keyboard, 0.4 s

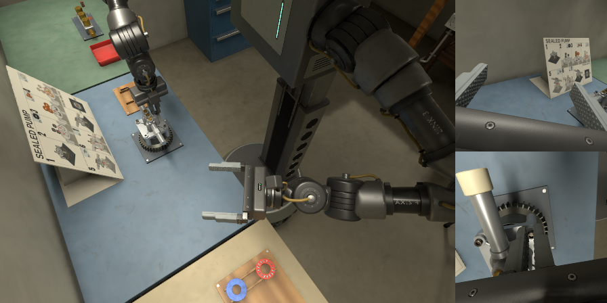R -250 752 649, 0 100 0, 82 0 57, 9. L -30 564 256, -99 7 8, 8 5 100, 110. Base. Camera 868, 1 84 54, 100 -1 0

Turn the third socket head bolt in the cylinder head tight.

R> d1 e52 x9
